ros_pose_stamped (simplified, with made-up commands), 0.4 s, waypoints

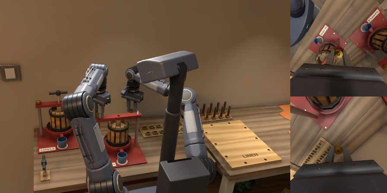R 581 -46 142, 1 0 -100, 70 71 0, 26. L 431 164 229, 0 0 -100, 82 58 0, 26. Base. Camera -809 387 988, 83 -30 -46, -31 -95 7
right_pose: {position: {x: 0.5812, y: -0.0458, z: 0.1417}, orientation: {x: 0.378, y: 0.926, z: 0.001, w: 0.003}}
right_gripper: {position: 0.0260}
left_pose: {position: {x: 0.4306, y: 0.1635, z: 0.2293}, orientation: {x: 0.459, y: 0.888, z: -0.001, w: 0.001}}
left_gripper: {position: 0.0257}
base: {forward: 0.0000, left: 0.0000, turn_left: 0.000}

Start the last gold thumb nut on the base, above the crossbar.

right_pose: {position: {x: 0.5087, y: -0.0399, z: 0.2218}, orientation: {x: 0.035, y: 0.999, z: 0.001, w: 0.000}}
right_gripper: {position: 0.0000}
left_pose: {position: {x: 0.4306, y: 0.1631, z: 0.2285}, orientation: {x: 0.459, y: 0.888, z: 0.000, w: 0.001}}
left_gripper: {position: 0.0000}
base: {forward: -0.0002, left: 0.0000, turn_left: 0.000}
